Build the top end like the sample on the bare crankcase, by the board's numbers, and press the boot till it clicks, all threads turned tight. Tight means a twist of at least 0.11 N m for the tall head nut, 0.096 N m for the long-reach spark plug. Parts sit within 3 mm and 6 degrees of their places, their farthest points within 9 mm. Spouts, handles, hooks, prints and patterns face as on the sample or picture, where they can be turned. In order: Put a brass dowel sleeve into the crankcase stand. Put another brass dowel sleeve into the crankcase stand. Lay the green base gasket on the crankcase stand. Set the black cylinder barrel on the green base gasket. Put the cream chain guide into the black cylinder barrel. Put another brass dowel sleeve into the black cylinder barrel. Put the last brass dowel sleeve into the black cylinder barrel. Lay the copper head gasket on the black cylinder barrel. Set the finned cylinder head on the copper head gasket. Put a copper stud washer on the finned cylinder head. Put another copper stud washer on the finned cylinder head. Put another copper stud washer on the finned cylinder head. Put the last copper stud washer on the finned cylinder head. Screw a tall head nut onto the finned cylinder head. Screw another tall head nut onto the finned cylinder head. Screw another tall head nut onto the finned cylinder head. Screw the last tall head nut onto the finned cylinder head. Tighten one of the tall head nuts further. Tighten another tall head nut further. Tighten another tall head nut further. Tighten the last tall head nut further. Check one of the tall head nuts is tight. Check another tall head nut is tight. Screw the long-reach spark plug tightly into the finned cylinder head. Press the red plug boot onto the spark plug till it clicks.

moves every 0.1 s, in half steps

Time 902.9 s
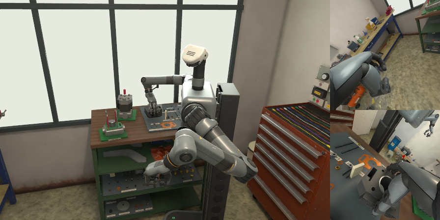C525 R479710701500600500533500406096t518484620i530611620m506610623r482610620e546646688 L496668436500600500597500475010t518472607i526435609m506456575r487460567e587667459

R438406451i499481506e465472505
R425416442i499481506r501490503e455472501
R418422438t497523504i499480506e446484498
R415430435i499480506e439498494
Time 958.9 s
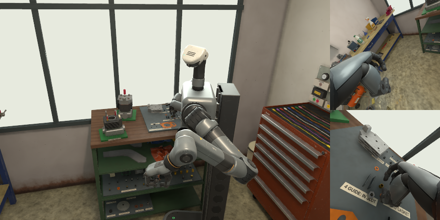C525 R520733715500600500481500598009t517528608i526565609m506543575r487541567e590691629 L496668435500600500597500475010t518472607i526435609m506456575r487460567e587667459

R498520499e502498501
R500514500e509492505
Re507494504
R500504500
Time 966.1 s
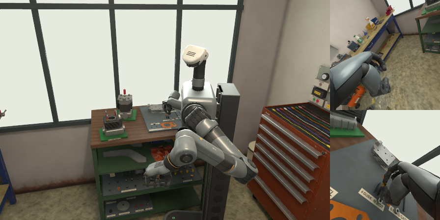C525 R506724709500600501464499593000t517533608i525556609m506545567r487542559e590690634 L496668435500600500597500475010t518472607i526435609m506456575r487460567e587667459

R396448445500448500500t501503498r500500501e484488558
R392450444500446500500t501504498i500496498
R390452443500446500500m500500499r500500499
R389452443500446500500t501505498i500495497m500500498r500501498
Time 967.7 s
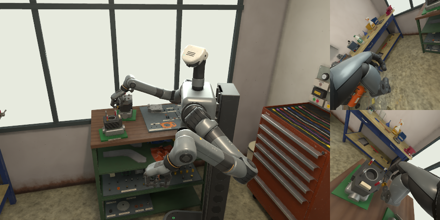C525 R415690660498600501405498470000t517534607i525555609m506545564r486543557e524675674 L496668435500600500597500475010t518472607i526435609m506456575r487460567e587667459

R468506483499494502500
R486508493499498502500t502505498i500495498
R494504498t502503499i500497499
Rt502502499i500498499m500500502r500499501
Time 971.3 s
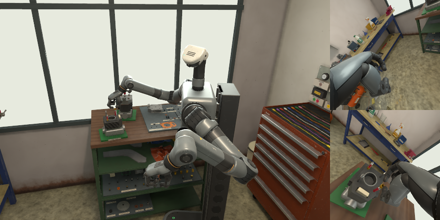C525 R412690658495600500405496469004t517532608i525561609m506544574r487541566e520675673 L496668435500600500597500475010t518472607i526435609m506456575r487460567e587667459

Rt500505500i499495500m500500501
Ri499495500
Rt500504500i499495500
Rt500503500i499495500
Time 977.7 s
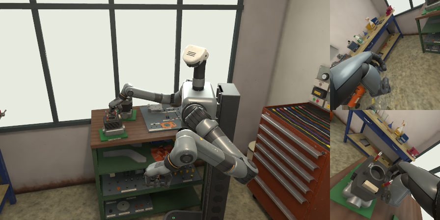C525 R412705658495600501405495468000t515533607i525555608m506545564r486543557e523679670 L497668435500600500597500475010t518472607i526435609m506456575r487460567e587667459

hold
hold
R500508500t502508497i499492496
R500500500t500501500i500499500
R500498500t500499500i500501500
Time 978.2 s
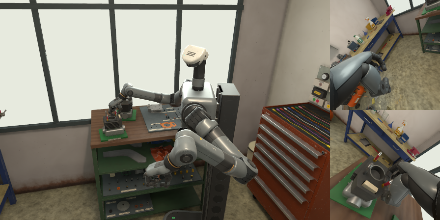C525 R412704658496600501405496468000t515533607i525555609m506545564r486543557e523679671 L496668435500600500597500475010t518472607i526435609m506456575r487460567e587667459

Rt500498500i500502500
R502496501t500497500i500503500
R500494500t500497500i500503500
R500488500t501492501i501510500m500499504r500499504
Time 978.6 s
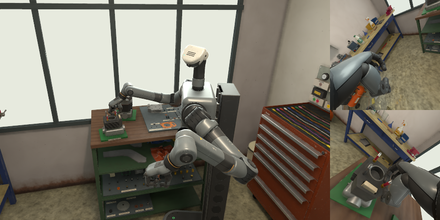C525 R412703658496600501405496468005t515530607i525558609m506544564r486542557e523679671 L496668435500600500597500475010t518472607i526435609m506456575r487460567e587667459

R500482500t501490500i501513500m500500506r500498506
R502472501500498500500t501493500m500500506r500498507
R506464500500496500500t501497500m500500506r500499505
R528456503500488500500m500500505r500500504
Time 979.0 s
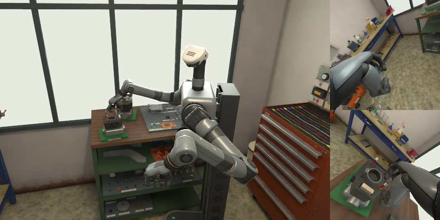C525 R413697658495600500406496466019t517522607i526570609m506544572r487540564e522677672 L496668435500600500597500475010t518472607i526435609m506456575r487460567e587667459

R554454508500478500500
R576468511500470500500m500500502
R590492514501464498500r500500501
R595510513501462498500
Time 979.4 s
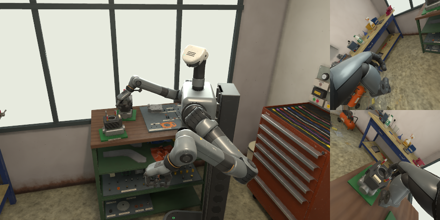C525 R427692660495600500414496449019t517522607i526570609m506544575r487540566e533674677 L496668435500600500597500475010t518472607i526435609m506456575r487460567e586667459

R593518513501462498500
R591524512499462496500
R591528512499462496500e561508494
R591532512501462498500
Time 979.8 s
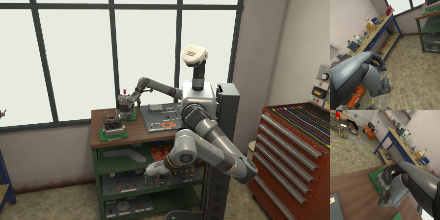C525 R449697663495600500434497425019t517522607i526570609m506544575r487540567e548675677 L496668435500600500597500475010t518472607i526435609m506456575r487460567e586667459

R590534514501460498500
R590534514501460498500
R589536512501462498500
R589538512499462497500
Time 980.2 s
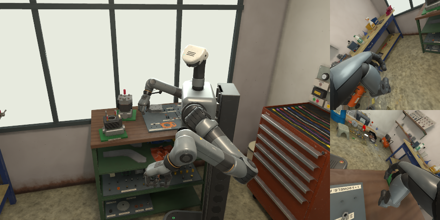C525 R468704666495600499458497409019t517522607i526570609m506544575r487540567e561676674 L496668435500600500597500475010t518472607i526435609m506456575r487460567e587667459

R591538512499460497500
R588538513501462498500
R589540512501462498500
R589540512501462498500e551476492
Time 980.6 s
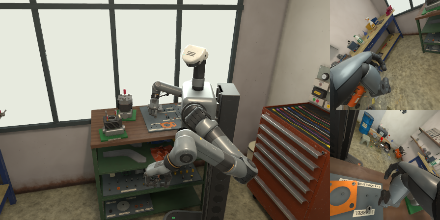C525 R487713668496600498486498401019t517522607i526570609m506544575r487540567e572675671 L496668435500600500597500475010t518472607i526435609m506456575r487460567e587667459

R587540513501462498500e551460500
R587542513501462498500e549460500
R585544510501462498500e543452504
R581544511500466500500e540458499
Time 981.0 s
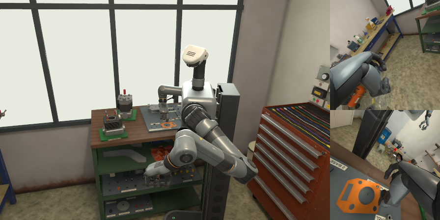C525 R506722671496600498514499401019t517522607i526570609m506544575r487540567e583666671 L496668435500600500597500475010t518472607i526435609m506456575r487460567e587667459

R571544509500474500500
R549536506501484498500
R524526504
R508516503500498500500
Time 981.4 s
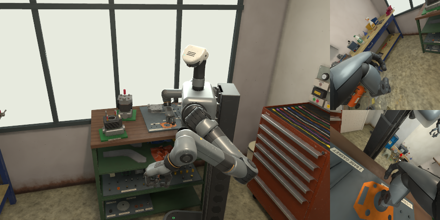C525 R515729672496600498524499403019t517522607i526570609m506544575r487540567e588663669 L496668435500600500597500475010t518472607i526435609m506456575r487460567e586667459

R502508501
hold
hold
hold
R501510498
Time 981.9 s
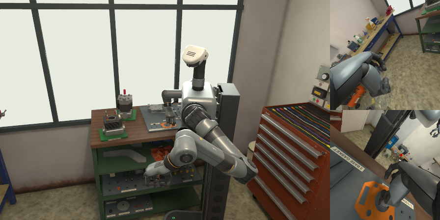C525 R515730672496600498524499403019t517522607i526570609m506544575r487540567e588663669 L496668435500600500597500475010t518472607i526435609m506456575r487460567e587667459

R499522496502500501500
R499528496
R501526496
R501518498
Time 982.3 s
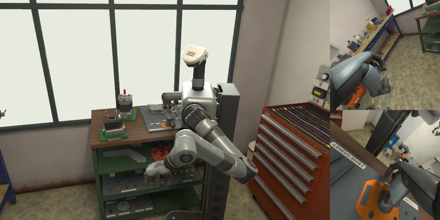C525 R515735671496600498524499403019t517522607i526570609m506544575r487540567e588665668 L496668435500600500597500475010t518472607i526435609m506456575r487460567e587667459

R500512500
R500508500
R500504500
hold
Ri500501501
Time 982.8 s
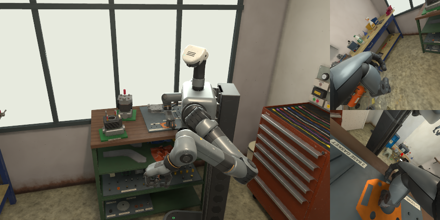C525 R515737671496600498524499403019t517522607i526570608m506544575r487540567e587665668 L496668435500600500597500475010t518472607i526435609m506456575r487460567e587667459

hold
Rt501500501
Rt501503500i500498501
R499504502t500505500i499496501
R499506502500502500500
Ri500496500
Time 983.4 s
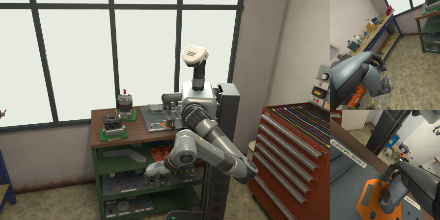C525 R515737671496600498524499403014t517525607i526568608m506544575r487540567e587665668 L496668435500600500597500475010t518472607i526435609m506456575r487460567e587667459

R499506502i500496501
Rt500502501i499496501
Rt500502501i499496501
Rt500503501i500496501
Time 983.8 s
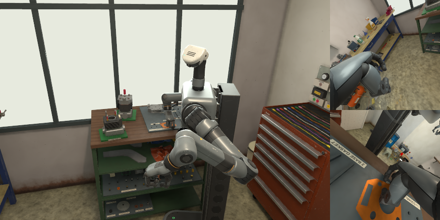C525 R515737671496600499523500403009t517528607i525563608m506544575r487540567e587665668 L496668435500600500597500475010t518472607i526435609m506456575r487460567e587667459

Rt500503500i500496500
Rt500503500i500496500
Rt500503500i500496500
Rt500498501i500498501
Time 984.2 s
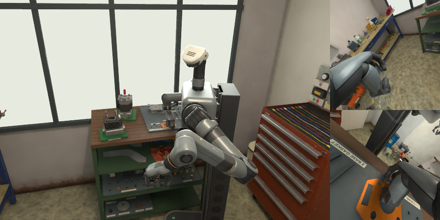C525 R515737671496600499523500403005t517530607i525559608m506544575r487540567e587665668 L496668435500600500597500475010t518472607i526435609m506456575r487460567e587667459

Rt501501499i500498499m500500499r500500499
R501506503t501502499i500498499m500500497r500500498
R501502503t501504499i500497499r500500497
R501496503m500500497r500500497
R499490502m500500498
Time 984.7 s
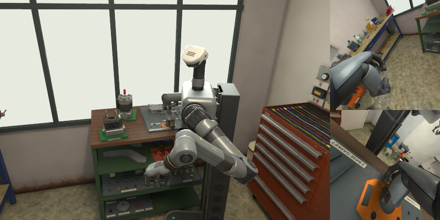C525 R515736671496600498523499403004t517530607i525559609m506544572r487540564e587665668 L496668435500600500597500475010t518472607i526435609m506456575r487460567e587667459

R500480500
R500470500
R500470500
R500474500t501505499i500496499m500500499r500501499
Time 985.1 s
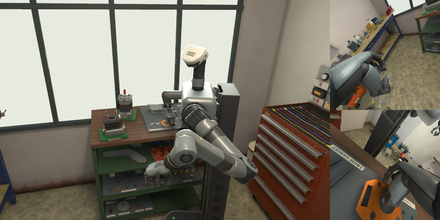C525 R515731672496600499523500403004t517530607i525558608m506544570r487540563e588664668 L496668435500600500597500475010t518472607i526435609m506456575r487460567e586667459

R500484500
R500492500t501506498i500495498m500500498r500501498
Rt501507497i500493497m500500498r500500498
hold
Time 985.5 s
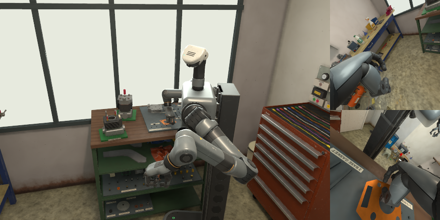C525 R515729672496600498523499403004t517530608i525558609m506544569r487542561e589663668 L496668435500600500597500475010t518472607i526435609m506456575r487460567e586667459

Rt501508496m500500498r500500498
Rt502507497i500495497
R498498499t502505498i500496498
R492488497m500500501r500500501
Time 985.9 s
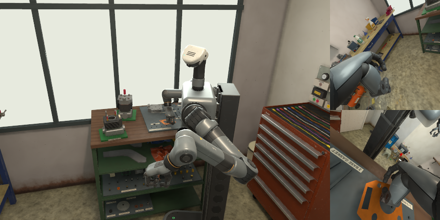C525 R515729671496600498523499403004t517531608i525557609m506544567r487542559e589663668 L496668435500600500597500475010t518472607i526435609m506456575r487460567e587667459

R482474496
R456458487503502499500
R429448478503504499500
R410444471501504498500
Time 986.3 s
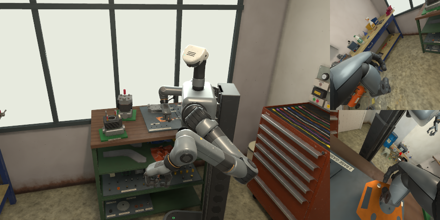C525 R506720669496600500522501402004t517530608i525557609m506544568r487542560e583663672 L496668435500600500597500475010t518472607i526435609m506456575r487460567e586667459

R401446468501506498500m500500501r500500501
R395448466503506499500e412494542
R393452466503506499500
R393452467503506499500
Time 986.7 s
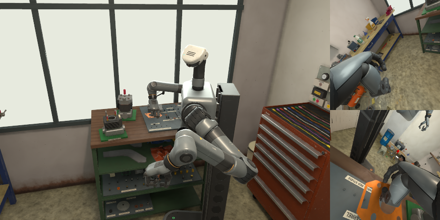C525 R484709662499600502518502402004t517530608i525557609m506544569r487542561e564663681 L496668435500600500597500475010t518472607i526435609m506456575r487460567e587667459

R393454466503508499500
R393456466503508499500
R392456465503506499500
R391458467503506499500
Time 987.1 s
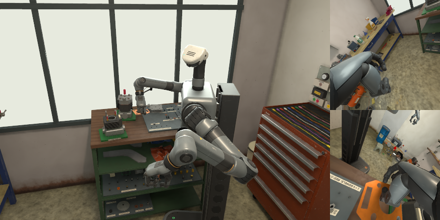C525 R461699654501600504514504401004t517530608i525557609m506544569r487542561e540661684 L496668435500600500597500475010t518472607i526435609m506456575r487460567e587667459

R389460466502506501500
R390462464502506501500
R388466464503506499500
R388472464503506499500
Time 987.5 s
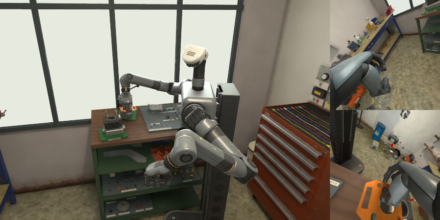C525 R438690647503600506509506401004t517530608i525557609m506544569r487542561e515660679 L496668435500600500597500475010t518472607i526435609m506456575r487460567e587667459

R388480464503506499500
R404496467
R423510471502502501500
R453520484
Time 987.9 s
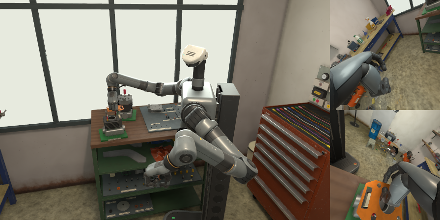C525 R419688641505600507506507400004t517530608i525557609m506544569r487542561e495657667 L496668435500600500597500475010t518472607i526435609m506456575r487460567e587667459

R479522493
R496518499
R500510500
hold
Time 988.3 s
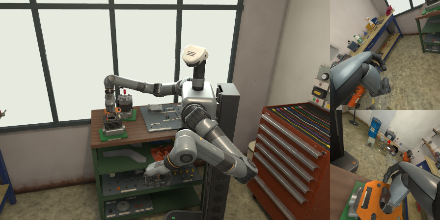C525 R414691639505600507506507400004t517530608i525557609m506544569r487542561e493658665 L496668435500600500597500475010t518472607i526435609m506456575r487460567e587667459

R500502500500502500500
hold
R500500500
hold
R501504496500498500500
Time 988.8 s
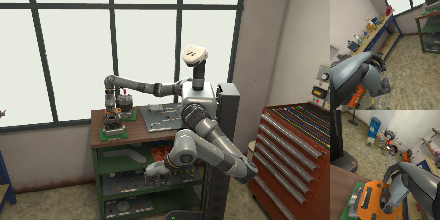C525 R414692639505600507505507400004t517530608i525557609m506544569r487542561e493658665 L496668435500600500597500475010t518472607i526435609m506456575r487460567e587667459

R504508495501496498500
R503510497
R500508500
R500510500
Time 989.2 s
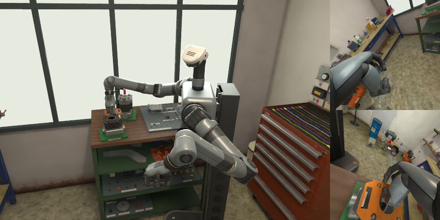C525 R414694639506600508507507400004t517530608i525557609m506544569r487542561e493659665 L496668435500600500597500475010t518472607i526435609m506456575r487460567e587667459

R502508501
R502506501
hold
hold
